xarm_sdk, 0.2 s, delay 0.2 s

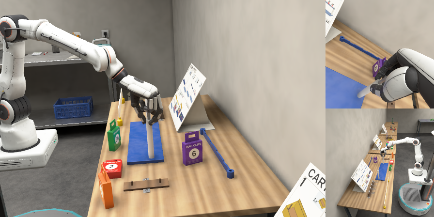R 644 -225 182, 4 1 -100, 99 -13 4, 10, tips 29 52 177, 29 88 178, 6 80 178, -14 59 88, -30 58 80. Base. Camera 608 -1439 616, 8 95 -31, 99 -10 -5
arm.set_servo_cartesian([643.6, -224.7, 182.0, 177.8, -0.6, 82.5])
arm.set_gripper_position(63)
arm.move_thumb(28.9, 52.4, 176.8)
arm.move_index(28.7, 88.0, 177.9)
arm.move_middle(5.5, 79.7, 178.0)
arm.move_ring(-13.9, 59.1, 88.2)
arm.move_little(-30.4, 57.6, 79.7)
base.move(0.0, 0.0, 0.0)

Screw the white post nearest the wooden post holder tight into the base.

arm.set_servo_cartesian([643.2, -223.6, 181.4, 177.9, -0.8, 82.5])
arm.set_gripper_position(92)
arm.move_thumb(29.3, 49.0, 176.3)
arm.move_index(32.7, 90.9, 177.6)
arm.move_middle(1.2, 81.8, 177.6)
arm.move_ring(-14.0, 59.0, 87.7)
arm.move_little(-30.5, 57.7, 78.9)
base.move(-0.1, 0.1, 0.0)
